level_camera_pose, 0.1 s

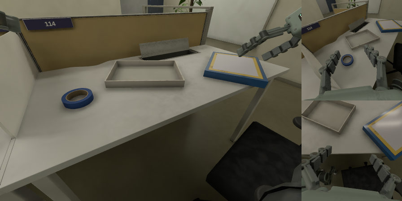R 329 138 431, -35 77 53, 93 21 31, 116. L -279 30 264, 29 37 88, 96 -8 -28, 79. Camera 319, 0 59 80, 100 0 0
R582535358465577553593521531116 L430507316529537588596492472079

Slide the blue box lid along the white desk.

R587542367477581554597517517116 L429510320518544588598489485070
